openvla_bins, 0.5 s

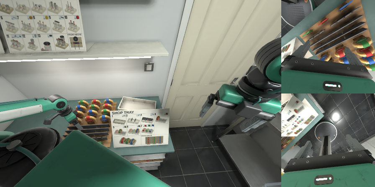R 273 89 320, 0 73 68, 90 30 -32, 110. L -437 206 651, 6 76 64, -78 -36 51, 110. Base. Head 26 43. Camera 807, 0 -73 -68

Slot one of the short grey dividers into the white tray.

128 128 128 128 128 128 255 98 155 127 134 174 172 255 128 128 128 128 128
